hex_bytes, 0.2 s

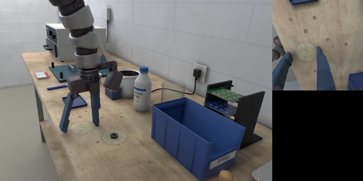R -138 404 684, 5 100 3, 85 -6 52, 100. Camera 416, 2 37 93, 100 -4 0

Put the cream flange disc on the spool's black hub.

8026AC7EB7E4800802225
